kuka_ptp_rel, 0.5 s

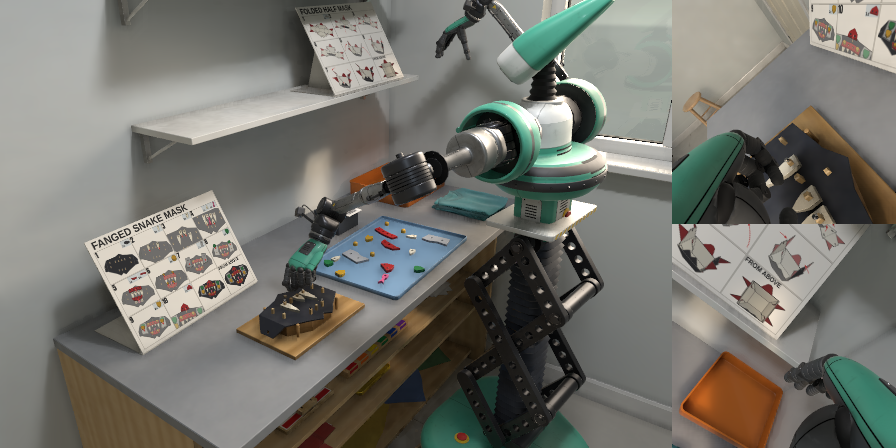R joints 106 53 -53 80 -104 104 -164, 509 -333 570, 0 0 -100, 99 10 0, 96, tips 15 -12 123, 21 106 124, 4 106 125, -13 107 122, -28 104 102. L joints 72 90 -100 104 45 -77 122, 340 571 84, 1 1 -100, 4 -100 -1, 13, tips 17 -27 107, 17 -66 108, 6 -44 74, -10 -40 65, -21 -39 58. Torso joints 352. Base. Camera -637 1414 827, 65 -65 -40, -71 -70 -2

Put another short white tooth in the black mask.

R: PTP_REL {A1 0.02, A2 0.02, A3 0.02, A4 0.10, A5 0.02, A6 0.04, A7 0.07}
L: PTP_REL {A1 -0.31, A2 -12.88, A3 4.00, A4 1.33, A5 7.31, A6 -17.22, A7 18.36}
L: GRIP(13.8)
